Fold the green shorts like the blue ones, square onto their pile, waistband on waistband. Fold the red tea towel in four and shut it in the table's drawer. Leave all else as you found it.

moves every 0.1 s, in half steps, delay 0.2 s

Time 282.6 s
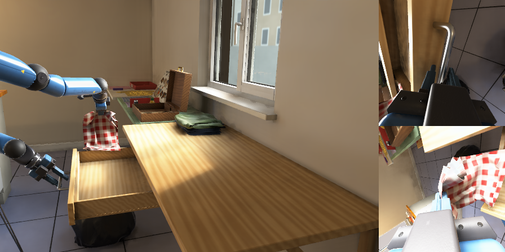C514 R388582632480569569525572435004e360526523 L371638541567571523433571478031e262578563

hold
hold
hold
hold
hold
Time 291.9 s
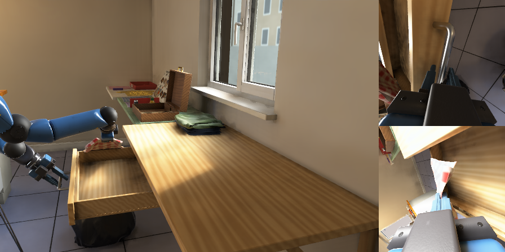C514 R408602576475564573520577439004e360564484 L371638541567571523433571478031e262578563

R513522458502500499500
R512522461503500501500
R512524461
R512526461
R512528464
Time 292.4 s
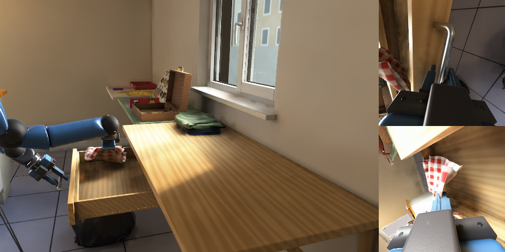C514 R412608565475563574520578440004e360567478 L371638541567571523433571478031e262578563

R513530465502500499500
R511532466
R511532466501500502500
R510532469501500502500
R509530472
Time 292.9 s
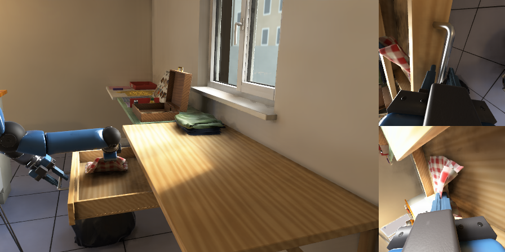C514 R415616555475562574520578441004e360568474 L371638541567571523433571478031e262578563

R508528473
R509526475
R508524477502500499500
R508522477
R507520480
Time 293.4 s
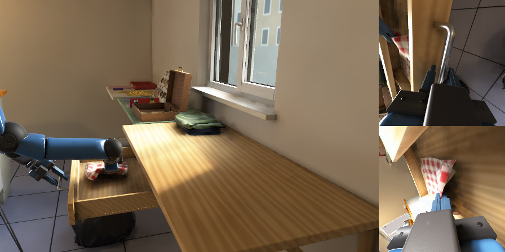C514 R418625547475561575520579442004e363567471 L371638541567571523433571478031e262578563

R506518483501500502500
R505516484
R504514486
R503512489
R504510491
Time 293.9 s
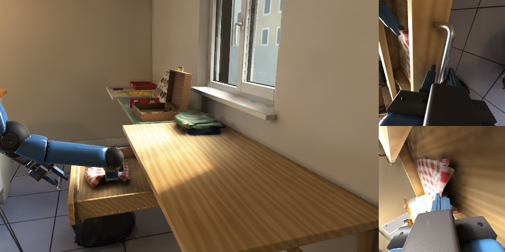C514 R419630542474560575519580443004e365566470 L371638541567571523433571478031e262578563

hold
R501500497
hold
hold
hold
R502506495
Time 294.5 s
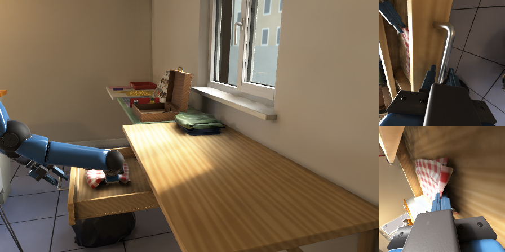C514 R420632541474560575519580443004e366566469 L371638541567571523433571478031e262578563

R503514489
R506516485
R506516485
R504514486
R502508492502500499519
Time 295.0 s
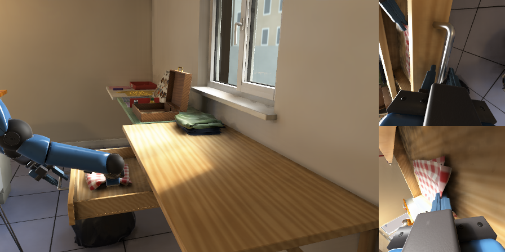C514 R421635538474560575519580443004e368564469 L371638541567571523433571478031e262578563

R502502495
R501500497
hold
hold
hold
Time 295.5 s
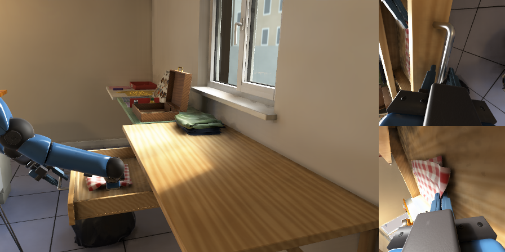C514 R421636537475560576519580443014e369564469 L371638541567571523433571478031e262578563

hold
R502498492
R506494483
R509492475
R508490470
R509486467
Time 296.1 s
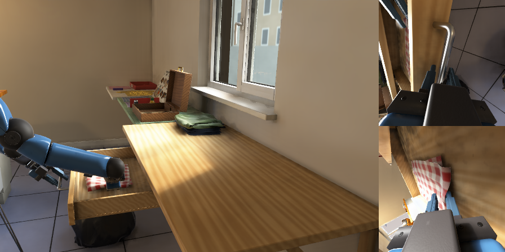C514 R422636535475560576519580443023e369564468 L371638541567571523433571478031e262578563

R511480466
R511472466
R510466469498500501500
R505468481496500500500
R500474496492500498500
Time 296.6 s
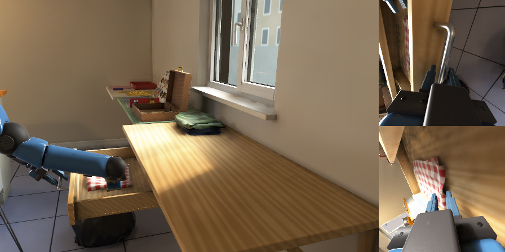C514 R425631526475560576519580443023e368566463 L371638541567571523433571478031e262578563

R498474505488500495500
R498468508485500494500
R497460511481500495500
R494456515478498494500
R494458517477500492500
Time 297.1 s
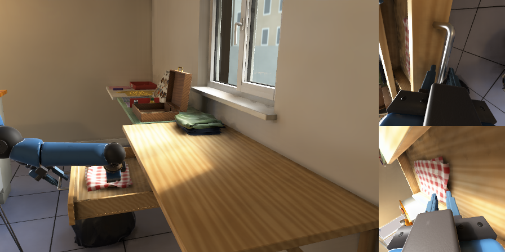C514 R425622525477567570521574436023e363569463 L371638541567571523433571478031e262578563

R492458523480500493500
R491460528480500493500
R490460531480500493500
R488462536481498495500
R488462544481498495500
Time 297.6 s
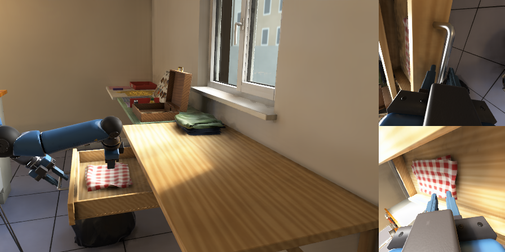C514 R424611530482582555526558423023e360569468 L371638541567571523433571478031e262578563

R486464549481500495500
R484466553481500495500 L500500500
R482466558481500495500
R482468563483500494500
R484474557483500494500
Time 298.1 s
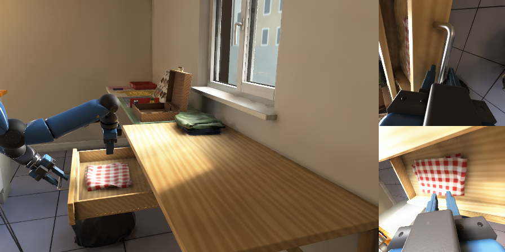C514 R420601542487591539529541413023e362565478 L371638541567571523433571478031e262578563

R484480550485500494500
R487484542489500497500
R491486533492500498500
R495492516
R498498505
